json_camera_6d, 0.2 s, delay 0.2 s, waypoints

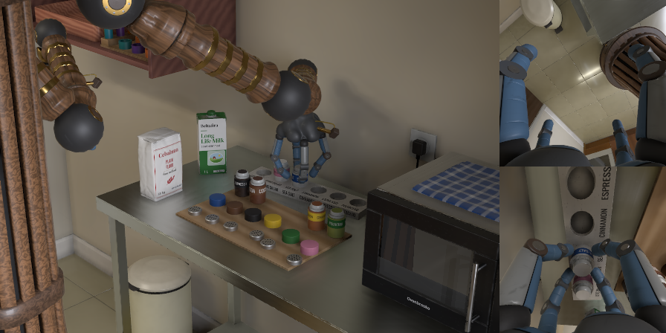R 139 16 2287, 0 91 41, -100 4 -9, 51, tips 0 -36 179, 35 0 179, 0 35 179, -35 0 178. L -515 -82 2244, 0 92 40, 86 21 -47, 195, tips 0 110 179, 110 0 179, 0 -110 179, -110 0 179. Camera 988, 0 -92 -40
{"right": {"position": [0.139, 0.016, 2.287], "rotation": [0.095, 0.403, -0.910, -0.996, 0.039, -0.086], "gripper": 0.051, "thumb": [0.000, -0.036, 0.179], "index": [0.035, 0.000, 0.179], "middle": [0.000, 0.035, 0.179], "ring": [-0.035, 0.000, 0.178]}, "left": {"position": [-0.515, -0.082, 2.244], "rotation": [0.516, -0.342, 0.785, 0.856, 0.206, -0.474], "gripper": 0.195, "thumb": [0.000, 0.110, 0.179], "index": [0.110, 0.000, 0.179], "middle": [0.000, -0.110, 0.179], "ring": [-0.110, 0.000, 0.179]}}

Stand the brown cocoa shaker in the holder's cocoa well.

{"right": {"position": [0.113, -0.020, 2.254], "rotation": [0.086, 0.396, -0.914, -0.996, 0.037, -0.077], "gripper": 0.053, "thumb": [0.000, -0.036, 0.179], "index": [0.036, 0.000, 0.179], "middle": [0.000, 0.036, 0.179], "ring": [-0.036, 0.000, 0.179]}, "left": {"position": [-0.515, -0.082, 2.244], "rotation": [0.509, -0.343, 0.789, 0.861, 0.203, -0.467], "gripper": 0.195, "thumb": [0.000, 0.110, 0.179], "index": [0.110, 0.000, 0.179], "middle": [0.000, -0.110, 0.179], "ring": [-0.110, 0.000, 0.179]}}
